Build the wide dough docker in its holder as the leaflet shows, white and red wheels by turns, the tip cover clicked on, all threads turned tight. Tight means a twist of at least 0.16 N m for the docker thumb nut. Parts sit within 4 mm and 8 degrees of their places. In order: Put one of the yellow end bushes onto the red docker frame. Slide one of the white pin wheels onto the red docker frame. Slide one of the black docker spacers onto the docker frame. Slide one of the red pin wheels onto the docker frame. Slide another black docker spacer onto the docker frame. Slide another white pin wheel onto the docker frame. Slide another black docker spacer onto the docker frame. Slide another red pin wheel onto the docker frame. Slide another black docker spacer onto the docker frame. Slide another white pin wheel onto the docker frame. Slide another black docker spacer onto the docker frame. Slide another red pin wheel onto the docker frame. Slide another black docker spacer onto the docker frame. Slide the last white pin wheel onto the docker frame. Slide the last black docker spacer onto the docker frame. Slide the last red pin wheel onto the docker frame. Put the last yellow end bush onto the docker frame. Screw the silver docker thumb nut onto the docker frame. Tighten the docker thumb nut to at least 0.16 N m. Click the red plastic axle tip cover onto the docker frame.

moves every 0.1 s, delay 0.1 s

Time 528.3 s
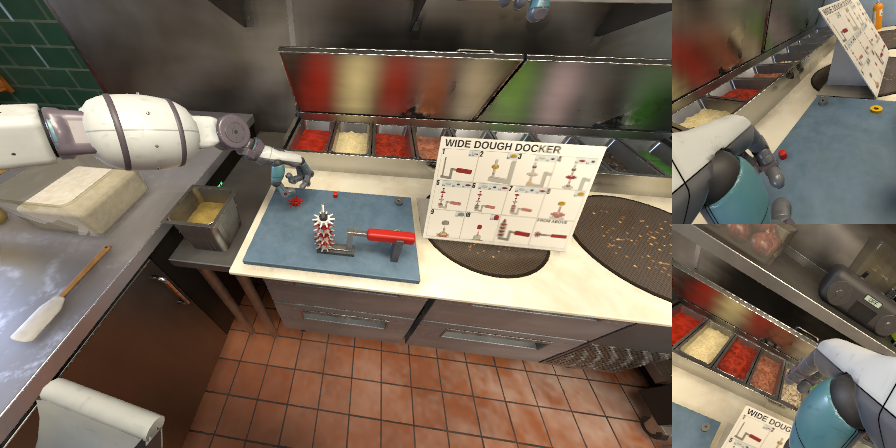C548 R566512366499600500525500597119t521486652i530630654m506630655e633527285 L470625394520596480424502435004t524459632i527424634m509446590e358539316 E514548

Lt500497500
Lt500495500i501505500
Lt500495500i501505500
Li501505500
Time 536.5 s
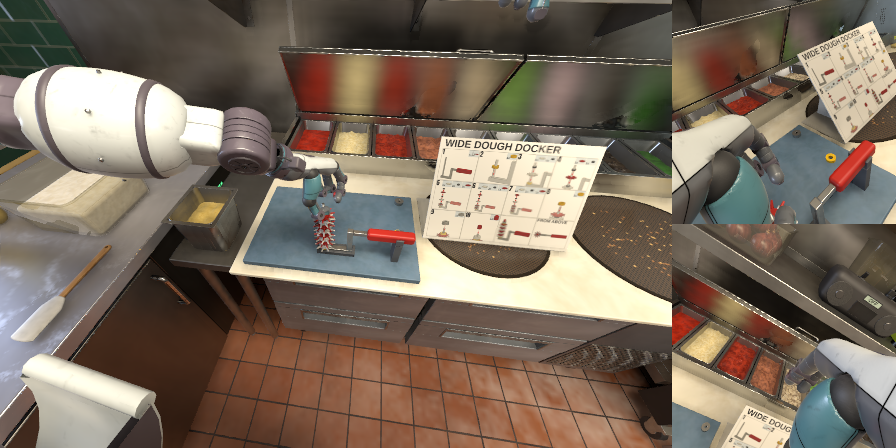C548 R566512366499600500525500597119t521486652i530630654m506630655e633527286 L498604355527595486446503416017t525469633i526417636m509446582e359526316 E514548

L545527521501515500500t499500500m500500506
L542529524501515499500m500500504
L540533522501515499500
L539536519501515499500e551505531
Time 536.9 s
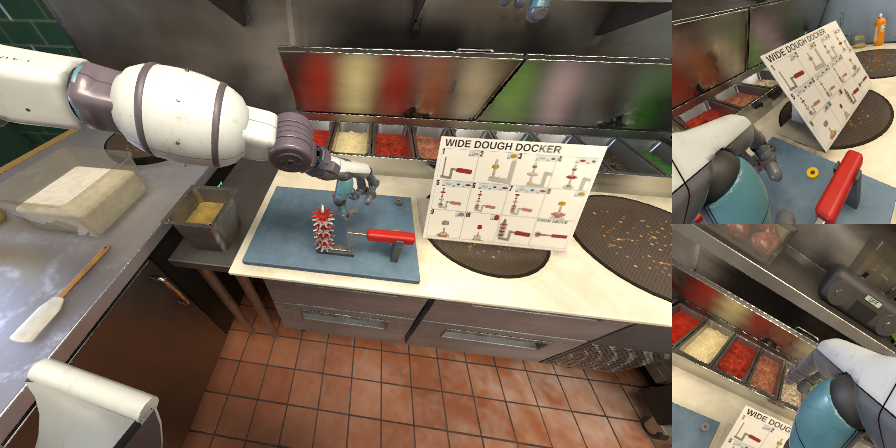C548 R566512366499600500525500597119t521486652i530630654m506630655e633527285 L516614362522596481429503429021t524471634i526413636m509446591e378524331 E514548

L539537516502515499500m500500501
L539539513502515499500
L539540509501514500500
L537540505501511499500
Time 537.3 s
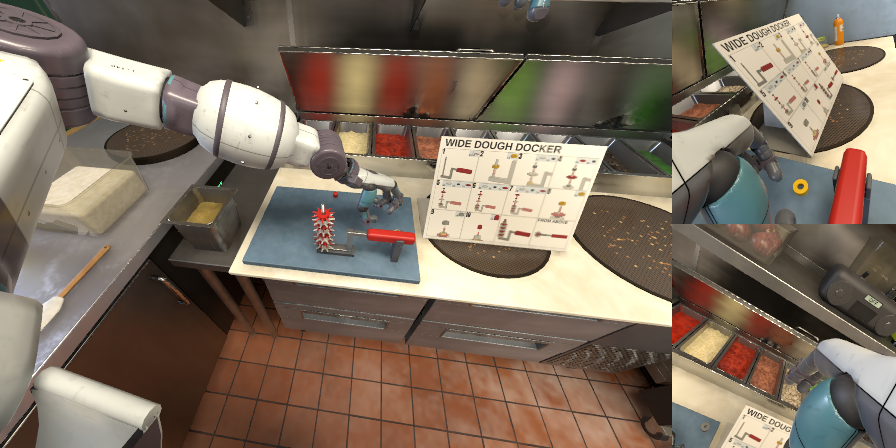C548 R566512366499600500526500597119t521486652i530630654m506630655e633527285 L533629368518596478415504448021t524471634i526413636m509445593e400529343 E514548

L530535502501507499500e532530512
L521527500501503499500e525519507
L511514500e513508503
Le504502501
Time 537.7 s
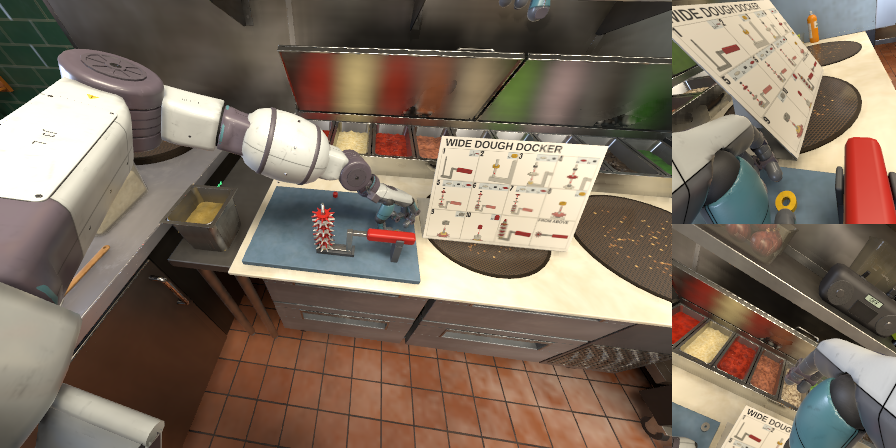C548 R566512366499600500525500597119t521486652i530630654m506630655e633527285 L546643368515596476409504458021t524471634i525413636m509445593e414542348 E514548

L499502499
hold
hold
hold
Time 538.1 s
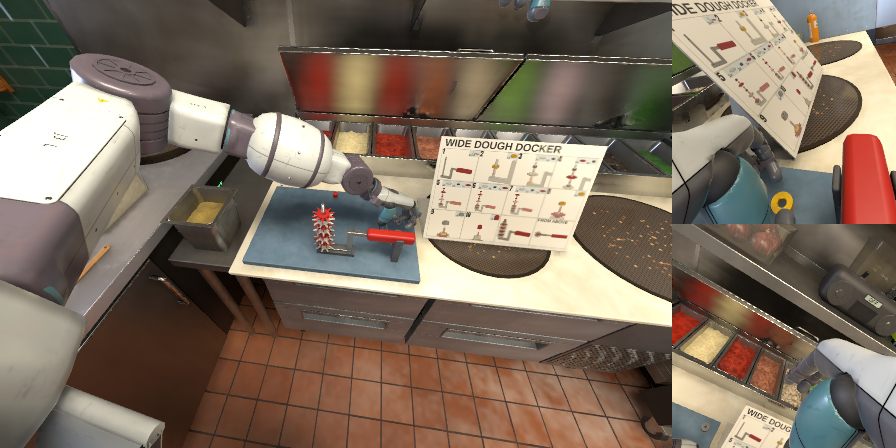C548 R566512366499600500525500597119t521486652i530630654m506630655e633527285 L547645369515596477409504458021t524471634i525413636m509445593e416542349 E514548

L500506500t500496500i500504500
L501509501t500495500i500506500
L501508501500501500500
Li501506500
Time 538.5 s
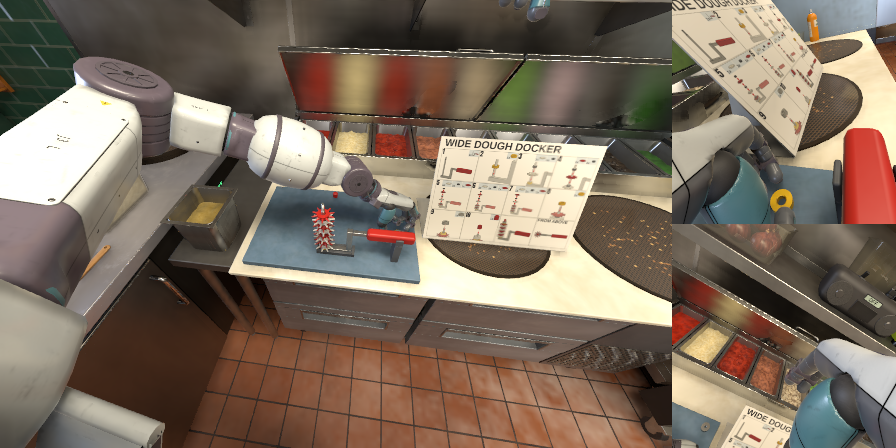C548 R566512366499600500525500597119t521486652i530630654m506630655e633527285 L547647369515596476409504458016t524468634i525417636m509445593e416544349 E514548

Lt500499500i501506500
Lt500498500i501506500
Lt500497500i500506500
Lt500501499i500501499
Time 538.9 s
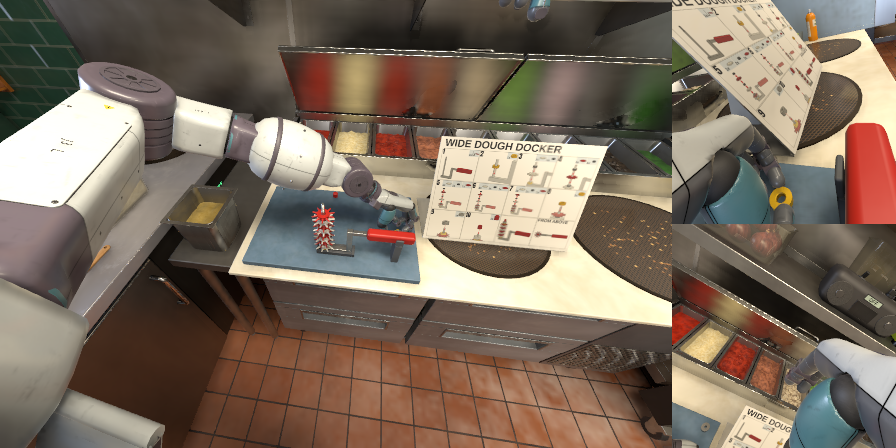C548 R566512366499600500525500597119t521486652i530630654m506630655e633527285 L547647369515596476409504459010t524465634i527424636m509445593e416545349 E514548

Lt501498498i501503497m500500498
Lm500500496
Lt500496499i500503499
L499498500i501505499m500500496
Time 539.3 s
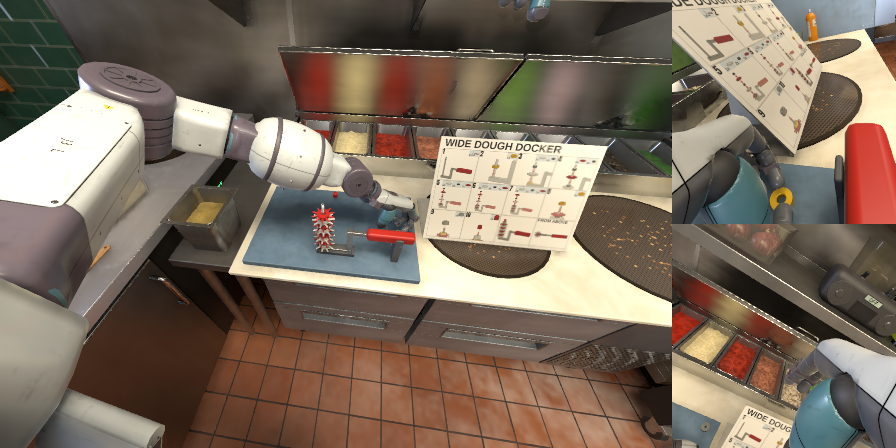C548 R566512366499600500525500597119t521486652i530630654m506630655e633527285 L547647369515596476409504459009t525465633i527425635m509445591e416545349 E514548

L495488499500499500500t500496498m500500496
L490475499500497500500t500494498i501507498m500500496e488477497
L481464498500494500500i501508497m500500496e481463493
L473460496499491500500t500493497m500500496e474458489
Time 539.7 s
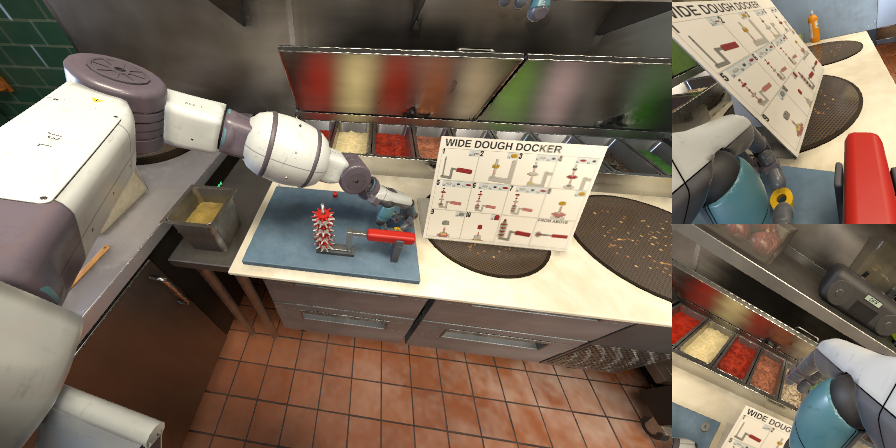C548 R566512366499600500525500597119t521486652i530630654m506630655e633527285 L545642369516596477410505457009t524464633i527425636m509445586e413540348 E514548

L470457495499488500500e468460485
L468459492499486500500t501492497i501509496m500499497
L467460492499486500500
L465462490499486500500
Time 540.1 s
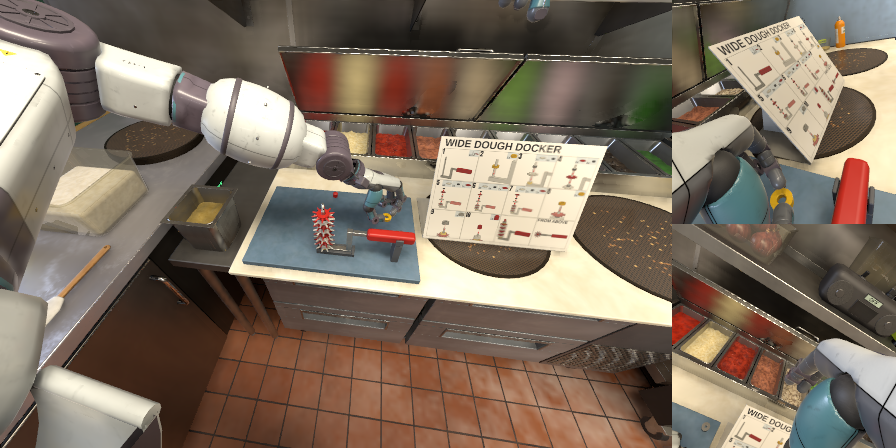C548 R566512366499600500525500597119t521486652i530630654m506630655e633527285 L533625367520596480419505442009t524464634i527425636m509445581e399524342 E514548

L462466488499486500500
L459469487499486500500i502509495m500500499e453495470
L456474486499486500500e453497467
L455477485499486501500e454500465
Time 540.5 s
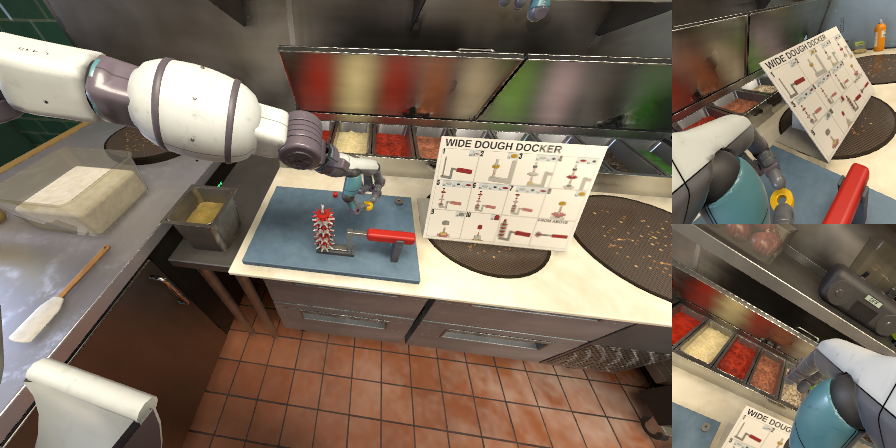C548 R566512366499600500525500597119t521486652i530630654m506630655e633527285 L517610363526595484433505426009t524464634i526425636m509444580e379522330 E514548

L453482484498487501500e454503462
L454484485499489500500e457505460
L461490487499493501500
L471495490
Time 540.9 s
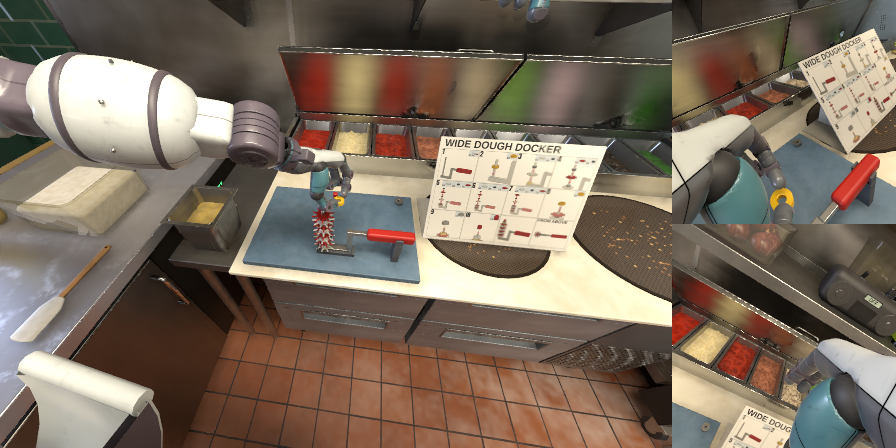C548 R566512366499600500525500597119t521486652i530630654m506630655e633527285 L498601357530595488448505415009t524464634i527425636m509444579e359523315 E514548

L485498496499500501500
Li501508496m500500499
Lt501495498i501506497
Lt501496498i501505498
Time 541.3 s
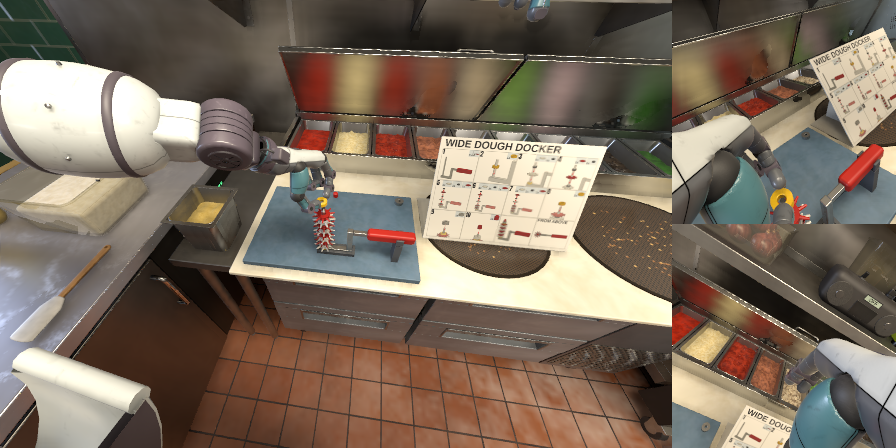C548 R566512366499600500525500597119t521486652i530630654m506630655e633527285 L491599354529595488450505413009t524464634i527425636m509444579e352526307 E514548

Lm500500501
L500501500m500500502
L500503502
L501505504
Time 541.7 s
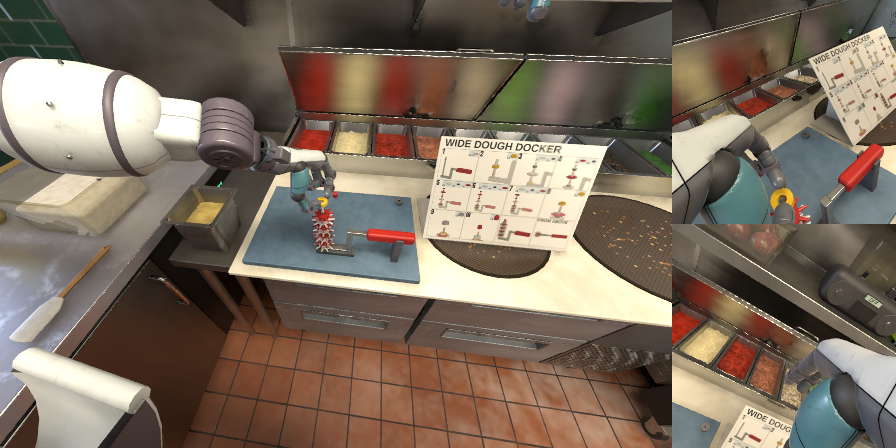C548 R566512366499600500525500597119t521486652i530630654m506630655e633527285 L491600355529595488450504413009t524464634i527425636m509444579e352525308 E514548

L502506504
L501510502
L500513500
L499516499
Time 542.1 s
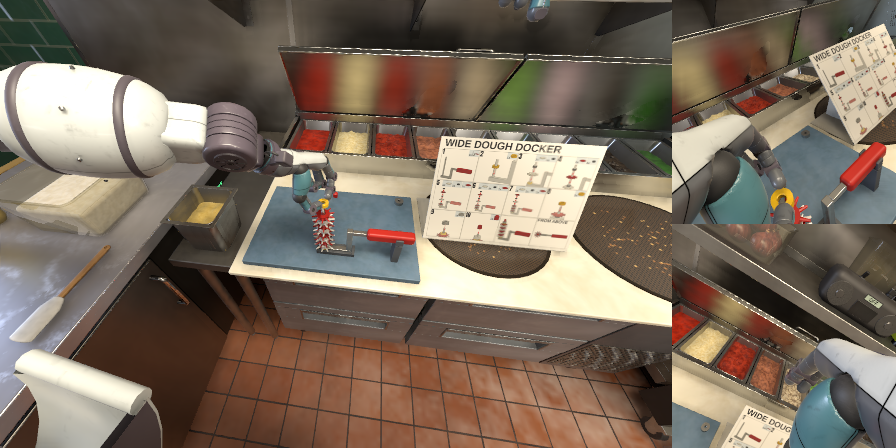C548 R566512366499600500525500597119t521486652i530630654m506630655e633527285 L491602356529595488450504413009t524464634i527425636m509444580e353526309 E514548

L499517499
L500512499
hold
L500500500
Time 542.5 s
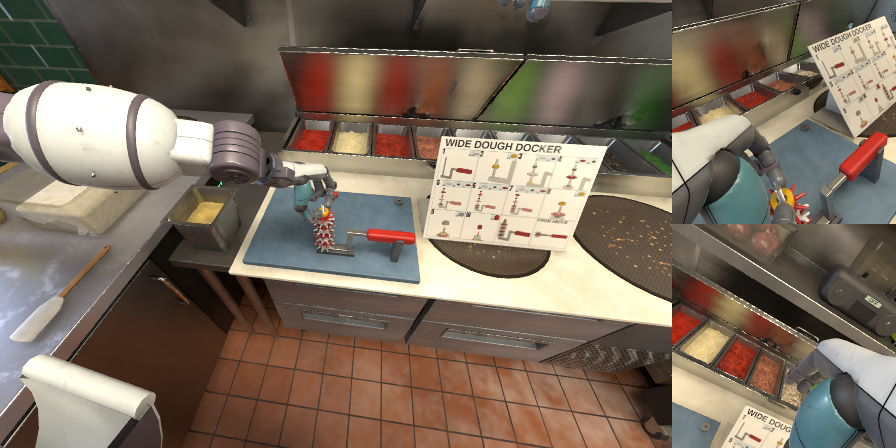C548 R566512366499600500525500597119t521486652i530630654m506630655e633527285 L491608355529595488450504413009t524464634i527425636m509444580e354529310 E514548

hold
L500500500t500497499i500504498
L500501500t500499499i500501499
L501499500t500501500i500499500
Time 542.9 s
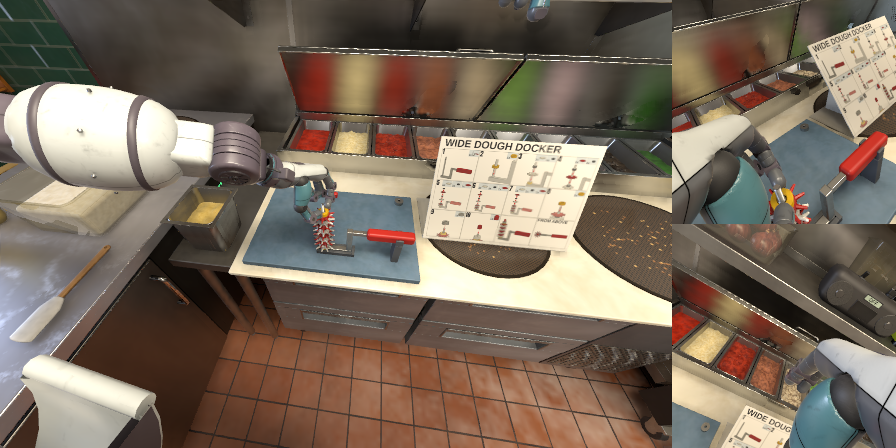C548 R566512366499600500525500597119t521486652i530630654m506630655e633527285 L491609355529595488450504413009t524464634i527425636m509444580e354529310 E514548

L504490500e503492502
L508479500500499501500t500502500i500499500e505486504
L518479502500498501500t500503500i499494500m500501505e514484513
L528486507500497502500t500505500i499491499m500501508
